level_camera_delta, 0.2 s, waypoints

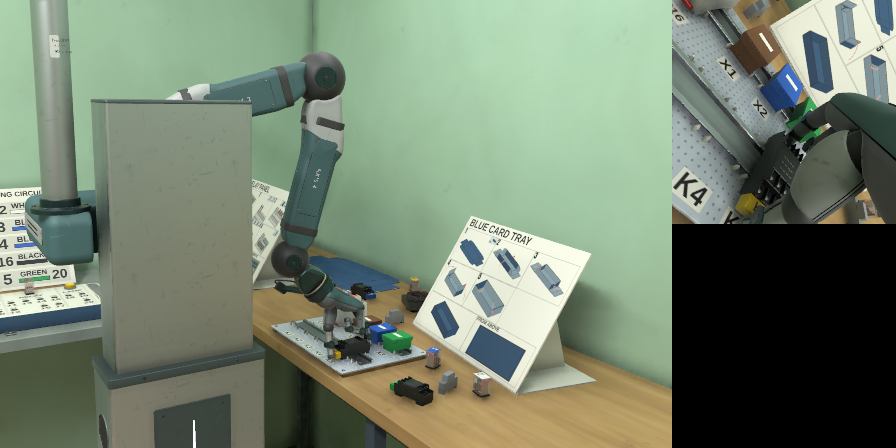R 41 521 1362, 18 97 -15, 85 -7 52, 54, tips 16 -1 125, 16 91 125, 6 45 63. Base. Camera 556, 0 19 98, 100 -2 0

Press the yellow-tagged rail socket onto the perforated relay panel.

R500496500500500500485t500533498i501469497m500500500 B500500500
